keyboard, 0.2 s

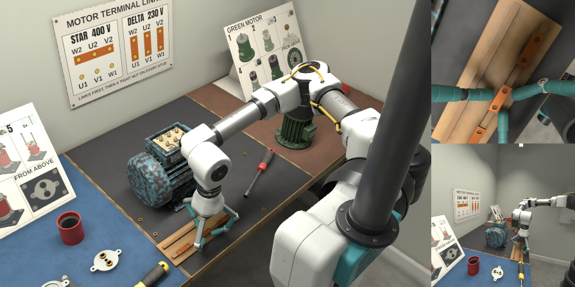R 19 955 709, -1 100 0, 69 1 -72, 28, tips 0 -21 167, 17 10 167, -17 10 167. Base. Camera 947, 3 65 76, 100 -5 0

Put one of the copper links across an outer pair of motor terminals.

> x5 thumb 0 2 0 index -3 -1 0 middle 3 -2 0
